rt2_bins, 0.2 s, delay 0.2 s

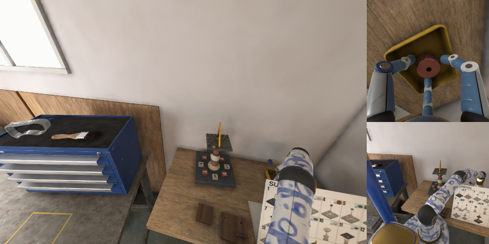R 657 -311 31, 15 -6 -99, 57 -81 14, 60, tips 0 -38 147, 33 19 147, -33 19 147. Base. Camera 27 171 770, 82 19 -53, 23 -97 0

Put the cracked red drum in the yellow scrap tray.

0 128 128 140 128 128 128 146 128 128 128 128 128 128 128 128 128 128 128 128
